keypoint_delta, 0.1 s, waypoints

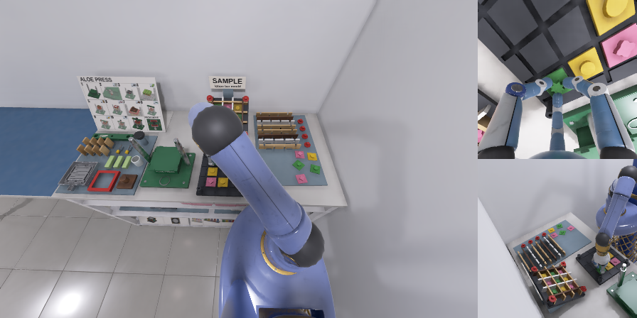R -129 684 444, 1 100 0, -90 1 -44, 22, tips 0 -18 146, 16 10 146, -17 10 146. Base. Head 1 57. Camera 734, 0 84 54, 100 0 0

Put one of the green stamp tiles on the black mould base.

R500506500486501494513500507t500505498i494496497m506496497 B500500500 E496498
